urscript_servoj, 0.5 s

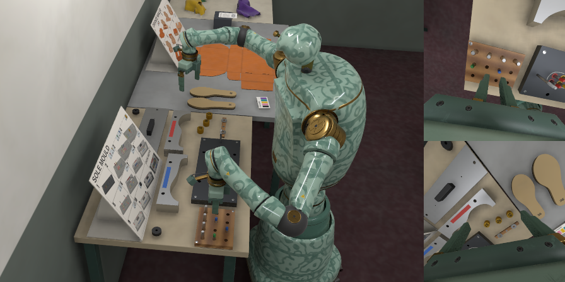R joints 86 72 -67 106 133 -126 117, 455 -403 193, 0 0 -100, -63 -77 0, 110. L joints 55 53 -44 119 123 -138 92, 430 278 108, 0 0 -100, -20 -98 0, 23. Torso joints 286. Base. Camera 632 1392 1262, -13 -78 -61, -99 13 4
servoj([1.5000, 1.2558, -1.1650, 1.8416, 2.3276, -2.2043, 2.0346]) # right
rq_move(0) # right
servoj([0.9513, 0.9313, -0.7632, 2.0759, 2.1483, -2.4008, 1.6128]) # left
rq_move(203) # left
set_torso([0.286])
set_base([0.000, 0.000, 0.0000])

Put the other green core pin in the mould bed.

servoj([1.4994, 1.2556, -1.1653, 1.8414, 2.3266, -2.2040, 2.0342]) # right
servoj([0.7061, 0.9717, -0.5562, 1.9618, 1.9442, -2.2831, 1.2780]) # left
set_base([0.000, 0.000, -0.0004])
